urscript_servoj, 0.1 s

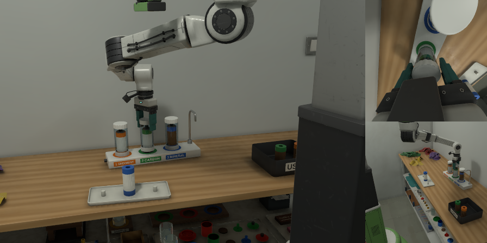R joints -41 77 106 67 -83 -70 42, 880 30 153, 0 0 -100, -95 -32 0, 67. Torso joints 589. Base. Camera -515 594 613, 85 -45 -28, -47 -88 -2
servoj([-0.7087, 1.3376, 1.8552, 1.1712, -1.4567, -1.2220, 0.7324])
rq_move(73)
set_torso([0.589])
set_base([0.000, 0.000, 0.0000])

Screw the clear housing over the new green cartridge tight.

servoj([-0.7128, 1.3222, 1.8309, 1.1697, -1.4337, -1.2391, 0.2563])
set_base([0.000, 0.000, 0.0001])
